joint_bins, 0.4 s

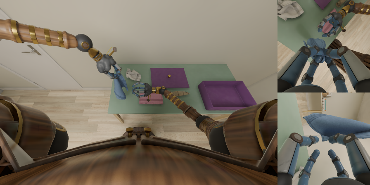R joints 69 32 -110 84 129 -52 -62, 552 49 989, 7 100 -6, 71 -1 70, 46, tips 0 -33 178, 33 0 178, 0 32 178, -32 0 178. L joints 59 111 -111 127 112 -40 142, 540 161 1230, 0 -42 -91, 0 -91 42, 2, tips 0 11 175, 13 1 177, 6 -11 176, -11 0 176. Torso joints 561. Base. Head 0 62. Camera 101 2 1786, 47 0 -89, 0 -100 0

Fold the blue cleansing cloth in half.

128 126 128 130 126 132 129 45 128 131 127 124 128 127 128 123 127 133 128 127 127 132 125 129 133 133 157 0 128 128 128 128 128 128 128 128 128 128 128 128 128 128 128 128 128 128
